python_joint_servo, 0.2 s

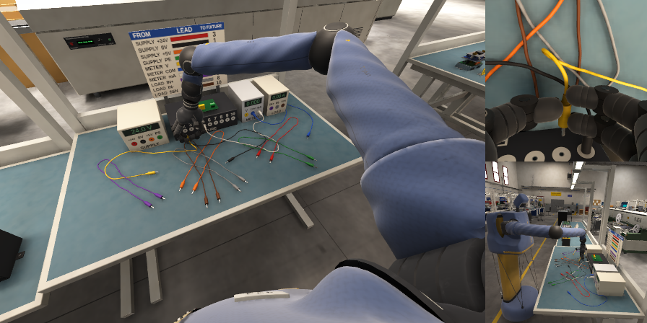R joints 95 21 -101 87 -66 9 59, 846 52 51, 3 26 -97, -17 95 25, 3, tips 0 -15 160, 15 9 161, -15 12 161. Torso joints 678. Base. Head -15 48. Camera 134 -24 641, 64 -17 -75, -26 -97 0
arm.servo_j([1.651, 0.361, -1.771, 1.517, -1.148, 0.156, 1.023])
arm.gripper.move(0.003)
arm.move_thumb(0.000, -0.015, 0.160)
arm.move_index(0.015, 0.009, 0.161)
arm.move_middle(-0.015, 0.012, 0.161)
torso.move(0.678)
base.move(0.000, 0.000, 0.000)
head.move(-0.260, 0.837)

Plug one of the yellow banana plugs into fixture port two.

arm.servo_j([1.651, 0.345, -1.772, 1.478, -1.149, 0.161, 1.008])
arm.gripper.move(0.000)
arm.move_thumb(0.000, 0.005, 0.146)
arm.move_index(0.015, -0.007, 0.151)
arm.move_middle(-0.015, -0.005, 0.151)
